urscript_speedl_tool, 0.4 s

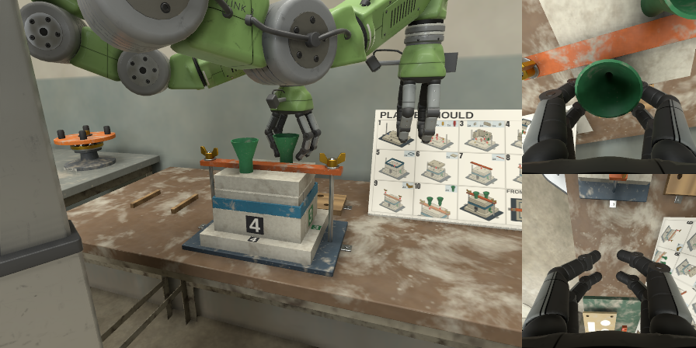R 273 109 580, -1 100 1, 30 0 96, 22, tips 19 -19 147, 18 19 147, -18 19 146, -18 -19 147. L 67 171 737, 0 100 1, -80 0 60, 42, tips 19 29 146, 18 -28 146, -18 -28 146, -18 28 146. Base. Camera 371, -1 29 96, 100 4 0

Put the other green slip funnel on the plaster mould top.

speedl(in_tool([0.000, 0.001, 0.000, 0.00, 0.00, 0.00]), a=5) # right
rq_move(211) # right
set_thumb([0.000, 0.000, 0.000]) # right
set_index([0.000, 0.000, 0.000]) # right
set_middle([0.000, 0.000, 0.000]) # right
set_ring([0.000, 0.000, 0.000]) # right
speedl(in_tool([-0.068, 0.000, -0.003, 0.00, 0.00, 0.00]), a=5) # left
rq_move(165) # left
set_thumb([0.000, 0.007, 0.000]) # left
set_index([0.000, -0.006, -0.001]) # left
set_middle([0.000, -0.008, 0.000]) # left
set_ring([0.000, 0.008, 0.000]) # left
set_base([0.000, 0.000, 0.000])
